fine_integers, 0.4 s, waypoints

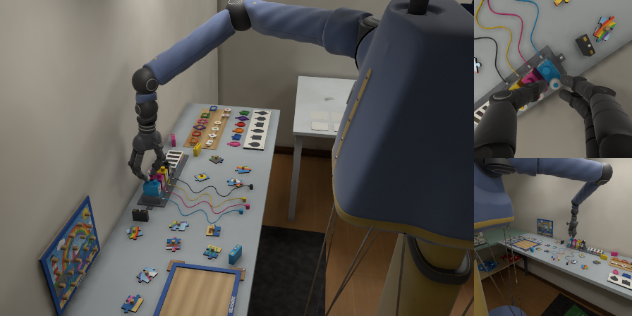R 812 -263 930, 7 4 -100, 62 78 8, 23, tips 0 -24 177, 15 22 178, -15 22 178. Base. Camera 265 1012 1842, 14 -84 -53, -99 -17 1
81152,-26257,92996,10224,29183,983,2340,0,-2367,17659,1517,2206,17754,-1517,2241,17785,0,0,0

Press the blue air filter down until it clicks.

78960,-26903,93051,10152,28867,2660,2309,0,-2353,17656,1517,2186,17759,-1517,2325,17781,5,6,8
